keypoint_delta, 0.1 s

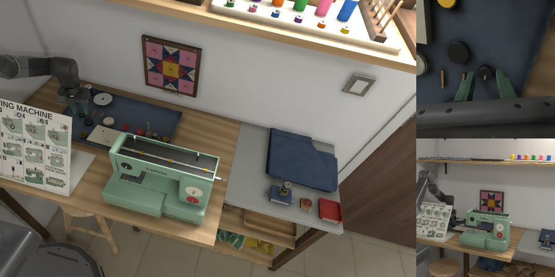R -463 858 812, 0 100 -1, -100 0 0, 36. Base. Camera 892, 9 77 63, 99 -12 0

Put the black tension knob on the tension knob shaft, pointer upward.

R500512498500500503500500503 B500500500
